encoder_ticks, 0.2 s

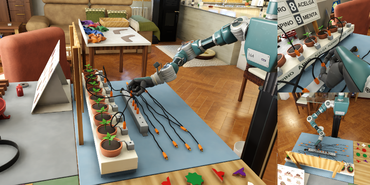R joints 39 48 -61 101 -4 -64 143, 644 -208 882, 69 35 -64, 48 -88 4, 1, tips 18 35 106, 18 58 108, 7 45 63, -10 43 55, -22 42 51. Torso joints 716. Base. Camera 998 841 1414, -32 -85 -42, -94 33 5
2487,2591,1357,3200,1998,1322,3671,1,18,35,106,18,58,108,7,45,63,-10,43,55,-22,42,51,716,0,0,2048

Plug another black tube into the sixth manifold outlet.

2473,2582,1350,3179,1966,1341,3717,0,19,43,101,20,50,104,7,45,63,-10,43,55,-21,41,52,716,0,0,2048
